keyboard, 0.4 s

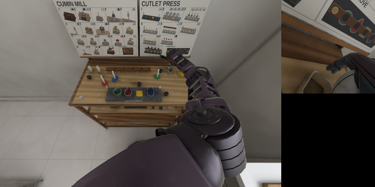R 252 548 613, 0 100 0, 59 0 81, 79, tips 12 -7 104, 20 83 106, 5 86 105, -8 34 55, -18 33 50. Base. Head -30 57. Camera 609, 0 84 54, 100 0 0

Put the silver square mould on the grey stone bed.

> d1 f16 x10 thumb 0 6 0 index -1 -3 0 middle 0 -5 0
